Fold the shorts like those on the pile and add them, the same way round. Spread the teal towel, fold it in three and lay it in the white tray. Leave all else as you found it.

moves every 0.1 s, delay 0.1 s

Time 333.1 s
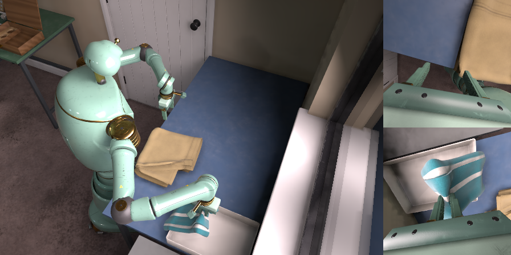C551 R510794373499600500409499541015e440745355 L466801518500600500466500406081e434751583

R508509496
R506507496
R505506497
R504505498
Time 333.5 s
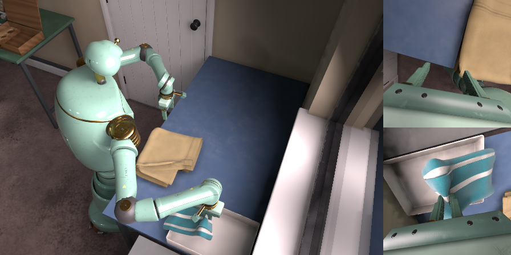C551 R513798372500600500409500541015e443746356 L466801518500600500466500406081e434751583

R503504499
R502503499
R501501499
R500500500
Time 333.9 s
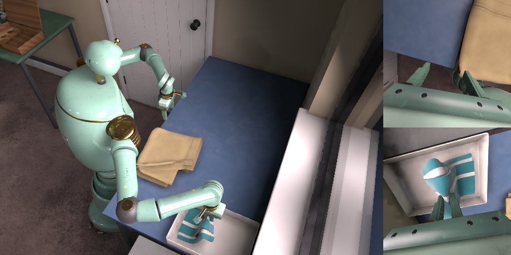C551 R515800371500600500409500541015e444746356 L466801518500600500466500406081e434751583

hold
hold
hold
hold
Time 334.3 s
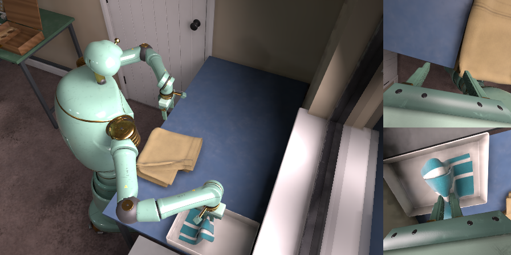C551 R515800371500600500409500541015e444746356 L466801518500600500466500406081e434751583

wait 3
R500500500
R501501499
R503502499
R504504498
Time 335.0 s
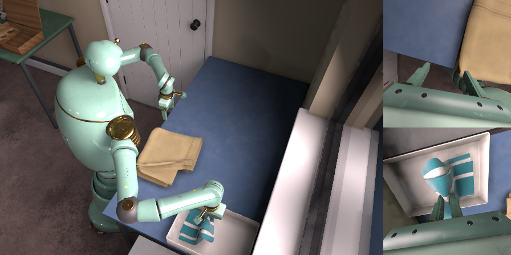C551 R515801371500600500409500541015e444746356 L466801518500600500466500406081e434751583

R505505497
R506507497e505505501
R507508497
R508509496
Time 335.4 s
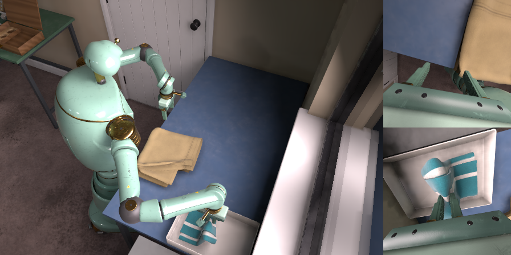C551 R518804370500600500409500541015e447747356 L466801518500600500466500406081e434751582

R508510496
R508509496
R509509496
R509510496
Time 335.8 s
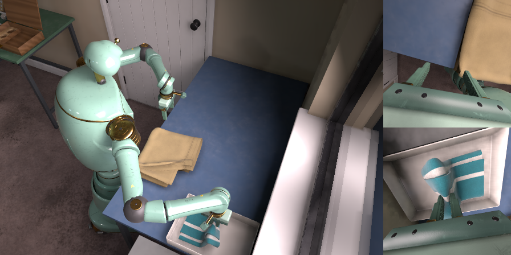C551 R522808368500600500409500541015e450748357 L466801518500600500466500406081e434751582

R508510496
R508509496
R508510496
R508510497
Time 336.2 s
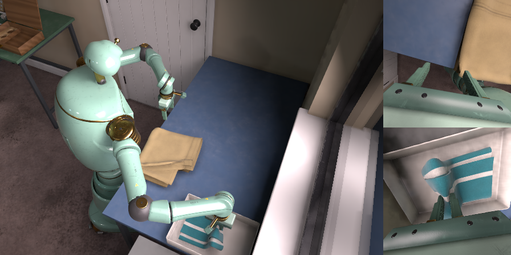C551 R525813366500600500409500541015e454748358 L466801518500600500466500406081e434751582

R508510496
R508510496
R508510496
R508510497e508502504
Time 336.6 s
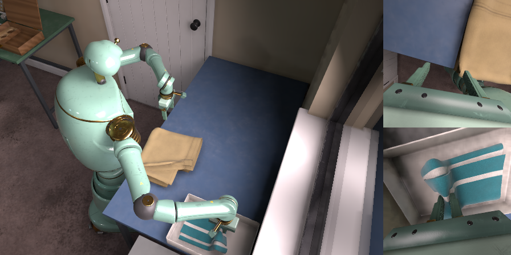C551 R529818365499600500409500541015e458747360 L466801518500600500466500406081e434751582

R507510497e508503504
R508510496
R508510496
R508510496
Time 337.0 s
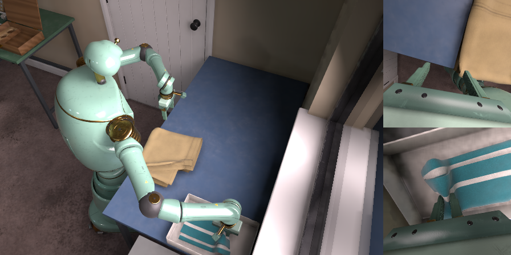C551 R533822363499600500409500541015e463748362 L466801518500600500466500406081e434751582

R507510496500500499507
R507510496
R506510496
R506509497
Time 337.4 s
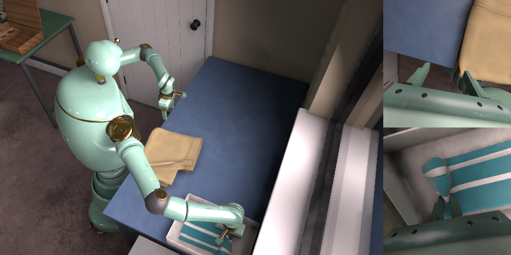C551 R536827362500600500409500541015e468747364 L466801518500600500466500406081e434751582

R504507498
R503505498500500500500
R502504499
R501503500
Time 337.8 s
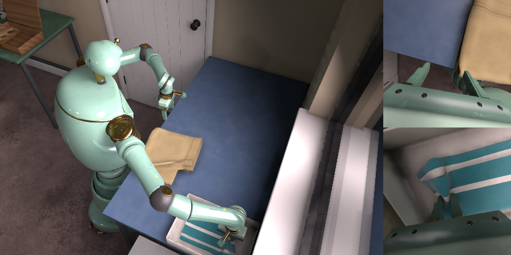C551 R538830361500600500409500541015e472746367 L466801518500600500466500406081e434751582

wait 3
R499501500
hold
R500501500
R500502500500500500514
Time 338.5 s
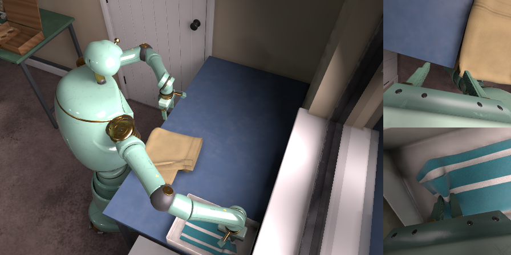C551 R538831361500600500409500541015e472746367 L466801518500600500466500406081e434751582

R501502499500500500505
R502500499500500500496
R502500499
R502501499500500500505
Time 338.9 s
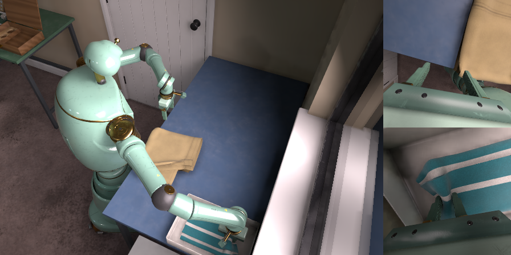C551 R539831360500600500409500541026e473746368 L466801518500600500466500406081e434751582

R502501498
R502501498500500500506
R503501499
R503501499500500500505
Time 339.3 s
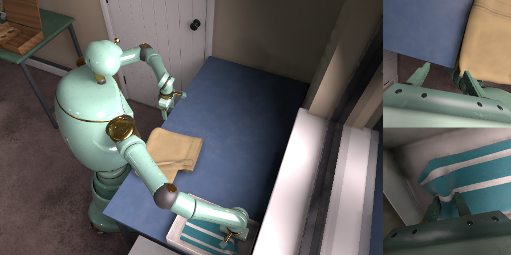C551 R540831360500600501409500541037e475746369 L466801518500600500466500406081e434751582

R503501498
R503501498500500500506
R502501499
R502501499500500499505
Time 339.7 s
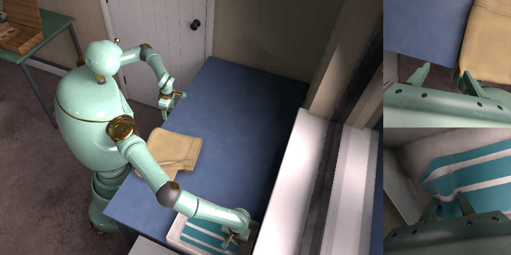C551 R541832359499600501409499541048e477745370 L466801518500600500466500406081e434751582

R503501498
R503501498499500500505
R503502498499500500500
R502502499500500500506
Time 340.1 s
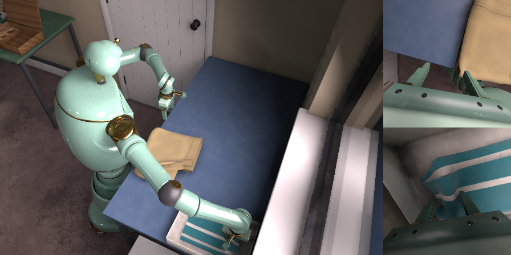C551 R543832359500600500409500541058e479745372 L466801518500600500466500406081e434751582

R502501498
R502501498
hold
hold
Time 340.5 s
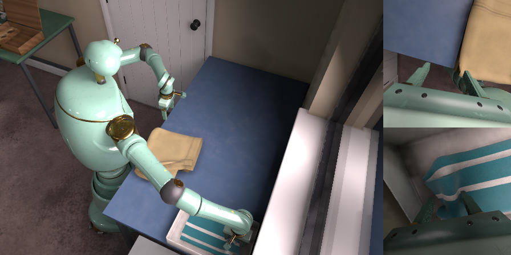C551 R544832358499600501409499541064e481745373 L466801518500600500466500406081e434751582

hold
R501500500
R501498500
R500495499
R499493499499500499495
R498494500
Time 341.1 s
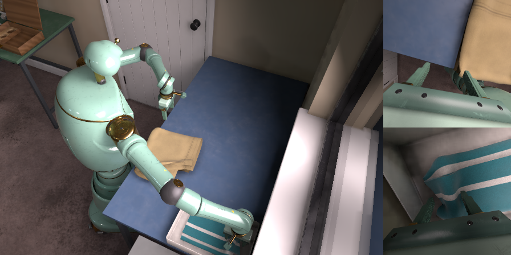C551 R544831358499600501409499541064e480745373 L466801518500600500466500406081e434751582

R497496501500500500489
R494497503501501501500
R493498504501501502500
R494500503501500502500
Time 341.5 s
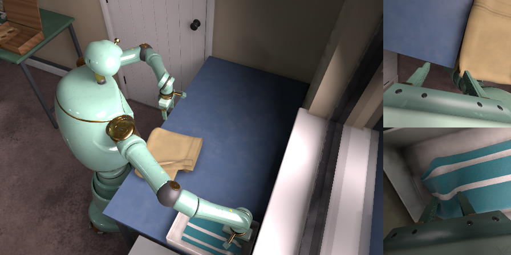C551 R542829359500600500409499542048e477745370 L466801518500600500466500406081e434751582

R497502501501500501497
R499505500
R499507500
R499506500
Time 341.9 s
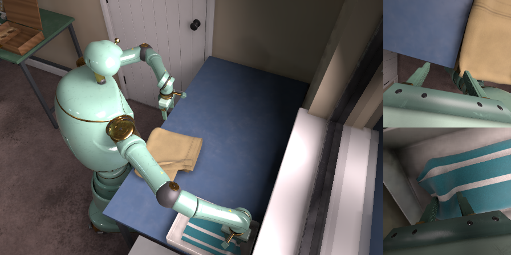C551 R541830359498600502409497542045e477745370 L466801518500600500466500406081e434751582

R500504500
hold
hold
hold
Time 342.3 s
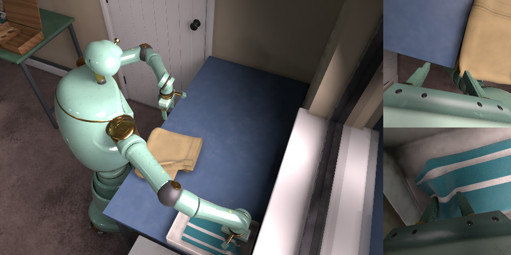C551 R541832359498600502409497542045e478745371 L466801518500600500466500406081e434751582

R499501500
R499502500
hold
R500501500
R500502500
hold
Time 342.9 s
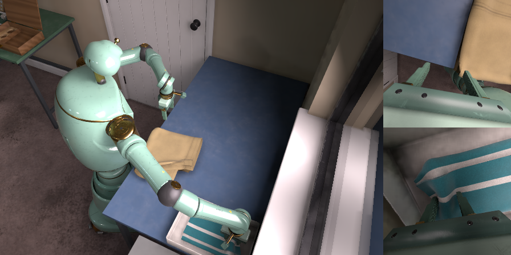C551 R541832359498600502409497542045e478745371 L466801518500600500466500406081e434751582

hold
hold
R500502500
hold
hold
R499502500
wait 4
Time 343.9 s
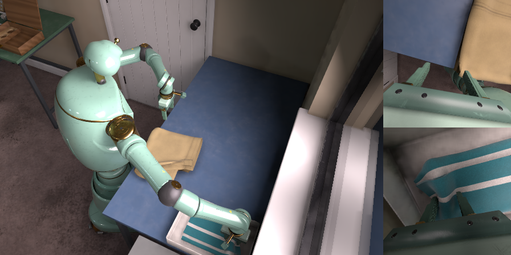C551 R541833359498600502409497542045e479745371 L466801518500600500466500406081e434751582

R500503499
hold
R499502500500500500504
R500502499
R501503499500500500505
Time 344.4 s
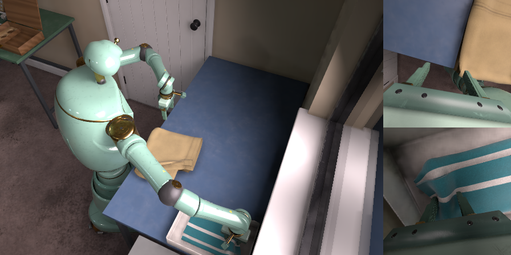C551 R541833359497600502409497542047e479745372 L466801518500600500466500406081e434751582

R501503499500500501500
R501502499500500501503
hold
R501502499500500500503
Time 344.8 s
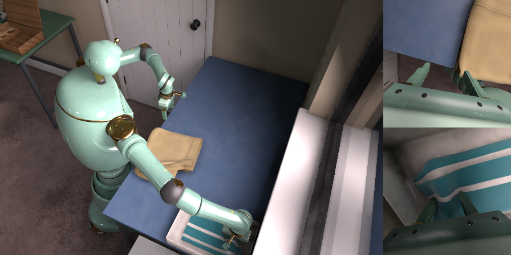C551 R541833359496600502409496542054e481746373 L466801518500600500466500406081e434751582

R501503498
R501503498500500500503
R502502499
R502503499499500500504
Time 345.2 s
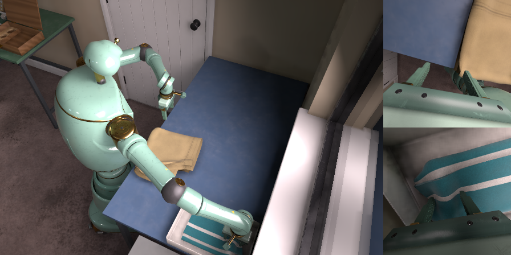C551 R542833359496600503409495542060e482746374 L466801518500600500466500406081e434751582

hold
R501502499500500500503
R502503498
R502503498500500499503
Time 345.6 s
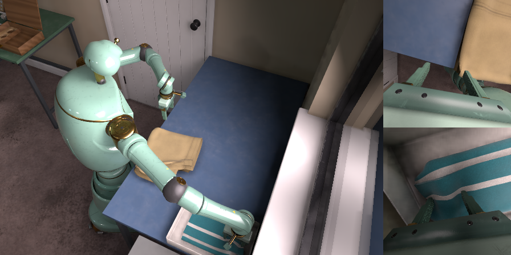C551 R543833359495600502409495542067e483746375 L466801518500600500466500406081e434751582

hold
R501503499
hold
hold
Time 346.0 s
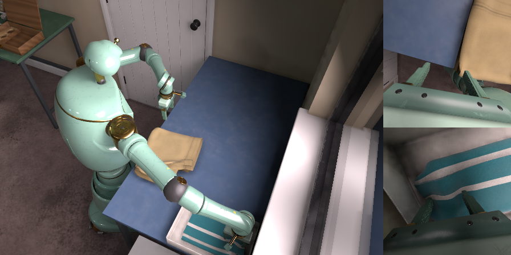C551 R543833358496600502409495542070e483746376 L466801518500600500466500406081e434751582

hold
R501503499500499500503
hold
R501503499
hold
